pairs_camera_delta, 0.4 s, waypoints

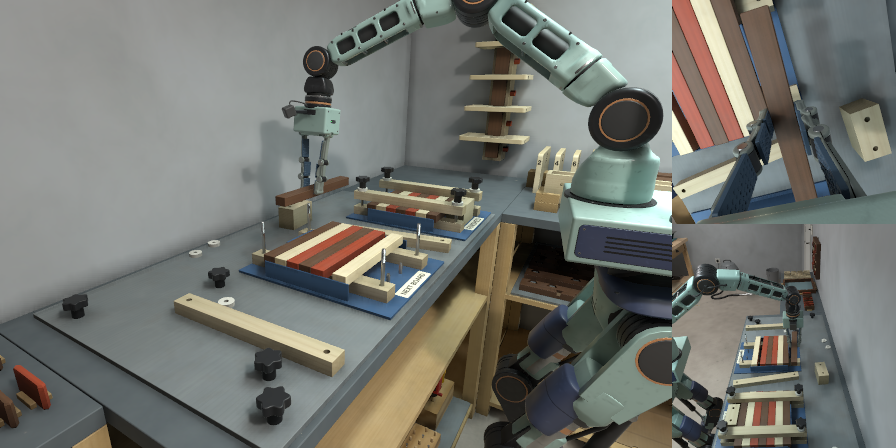R -59 -97 1025, -9 97 22, -82 -19 54, 29. Base. Camera 401, 0 -95 -32

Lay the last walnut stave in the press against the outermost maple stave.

position x=+87 y=+36 z=-113 rotation rx=-0.6 ry=-1.2 rz=-0.6 grip=-29
